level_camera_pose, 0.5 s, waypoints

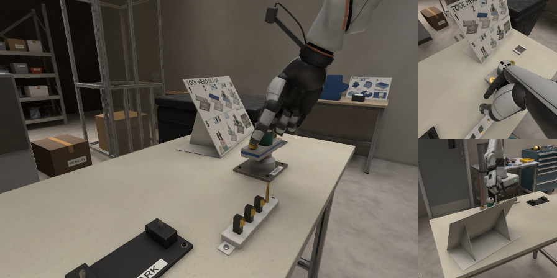R 112 150 496, -50 82 -29, 14 40 91, 5, tips 21 47 177, 22 85 178, 8 62 105, -15 57 94, -30 55 85. Base. Camera 296, 0 30 95, 100 0 0
R528537374450582471514540591005t500500500i500500500m500500500r500500500l500500500 B500500500

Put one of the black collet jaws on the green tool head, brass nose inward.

R528538368425562477538569561005m501501500l500500499
